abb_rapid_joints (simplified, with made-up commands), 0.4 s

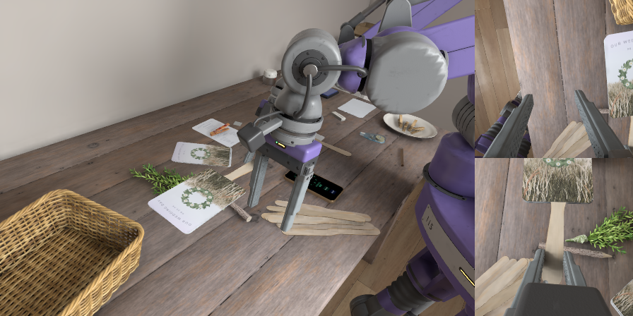R joints 10 16 135 23 70 -58, 474 -177 144, 33 30 -89, 68 -73 0, 26. L joints -15 17 112 -5 82 -121, 481 57 217, 6 5 -100, 68 -73 1, 58. Torso joints 321. Camera 590 439 576, -10 -82 -56, -99 5 10
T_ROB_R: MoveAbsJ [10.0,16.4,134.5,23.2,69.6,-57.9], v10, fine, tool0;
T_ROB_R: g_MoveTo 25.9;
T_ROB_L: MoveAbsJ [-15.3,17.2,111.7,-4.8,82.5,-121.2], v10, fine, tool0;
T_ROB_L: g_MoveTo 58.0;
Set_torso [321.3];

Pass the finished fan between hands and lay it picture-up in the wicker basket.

T_ROB_R: g_MoveTo 0.5;
T_ROB_L: MoveAbsJ [-14.6,16.8,111.6,-5.1,82.8,-121.8], v20, fine, tool0;
T_ROB_L: g_MoveTo 61.0;
